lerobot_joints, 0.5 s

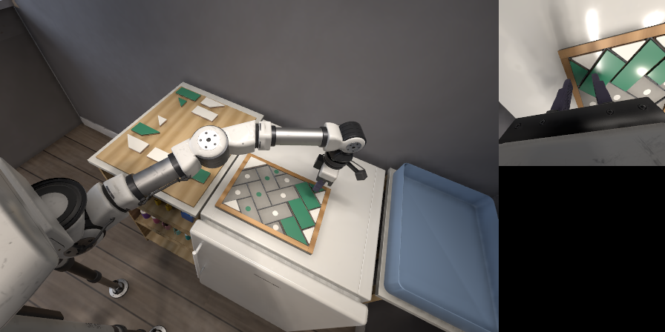R joints 11 106 100 40 72 97 -155, 828 -349 909, -1 0 -100, -96 -27 1, 37. Torso joints 504. Base. Camera 302 -382 1537, 52 31 -80, 65 -75 13
{"j1.pos": 10.6, "j2.pos": 106.4, "j3.pos": 99.8, "j4.pos": 39.8, "j5.pos": 71.8, "j6.pos": 96.9, "j7.pos": -155.4, "grip.pos": 34, "t1.pos": 504.3, "forward.pos": 0.0, "left.pos": 0.0, "turn_left.pos": 0.0}

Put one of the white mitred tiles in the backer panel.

{"j1.pos": -13.8, "j2.pos": 112.4, "j3.pos": 93.3, "j4.pos": 74.5, "j5.pos": 67.2, "j6.pos": 93.4, "j7.pos": -166.1, "grip.pos": 51, "t1.pos": 504.5, "forward.pos": 0.0, "left.pos": 0.0, "turn_left.pos": 0.0}
